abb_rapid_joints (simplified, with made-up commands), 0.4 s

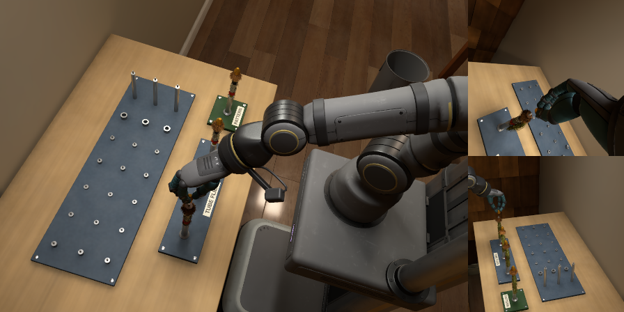R joints 23 -21 45 132 34 24 -28, 397 180 188, 9 1 -100, 90 43 9, 4, tips 12 31 105, 20 46 105, 6 49 105. Torso joints 508. Base. Camera 345 479 802, 0 -55 -84, -95 -25 16
MoveAbsJ [23.4,-20.7,44.9,132.0,34.3,23.5,-27.6], v10, fine, tool0;
g_MoveTo 3.7;
Set_thumb [12.2,31.5,104.6];
Set_index [19.7,46.2,105.4];
Set_middle [5.7,49.4,105.0];
Set_torso [508.0];
Set_base [0.0,0.0,0.0];

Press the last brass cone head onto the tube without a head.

MoveAbsJ [23.0,-19.5,45.8,133.6,34.6,20.7,-27.7], v30, fine, tool0;
g_MoveTo 0.0;
Set_thumb [12.6,34.5,103.8];
Set_index [20.1,45.5,105.5];
Set_middle [5.7,47.5,104.1];
Set_base [0.1,-0.1,0.0];
